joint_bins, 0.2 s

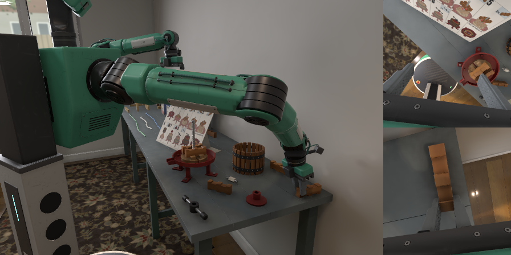R joints 44 85 -74 85 77 -49 46, 474 -703 28, 18 -15 -97, -63 -78 0, 21. L joints 106 11 -88 83 -75 97 -106, 577 -42 410, 0 0 -100, 0 -100 0, 110. Torso joints 637. Base. Camera -437 -819 512, 81 53 -27, 54 -84 -3

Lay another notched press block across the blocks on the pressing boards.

130 132 130 131 132 125 118 3 128 128 128 128 128 128 128 255 128 128 128 128
